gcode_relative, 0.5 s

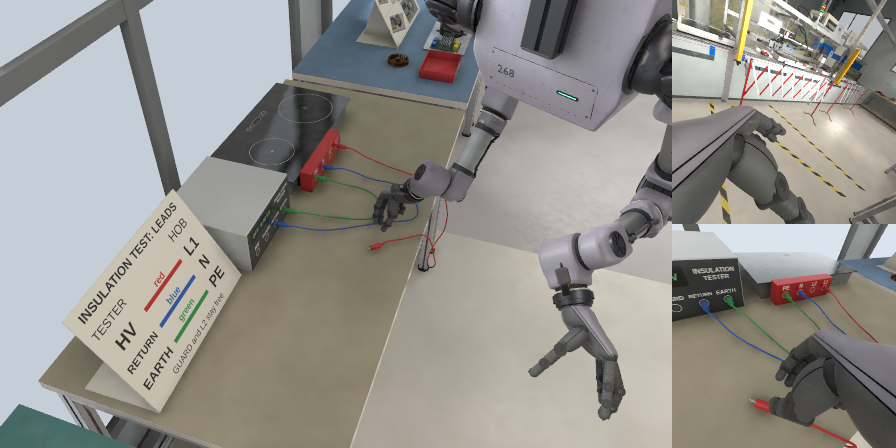R 74 -336 77, 43 -2 -90, -41 -89 -18, 22, tips 15 28 124, 22 65 125, 5 65 125, -11 40 66, -27 37 60. L 361 309 331, 83 10 -55, 17 -98 8, 96, tips 15 12 123, 26 -105 124, 5 -106 125, -16 -106 122, -40 -102 103. Base. Camera 971 389 1158, -51 -52 -69, -71 71 0

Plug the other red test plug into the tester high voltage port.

T1 G91 G1 X-13.1 Y16.8 Z-4.5 A-0.3 B-1.6 C3.0 S21.8
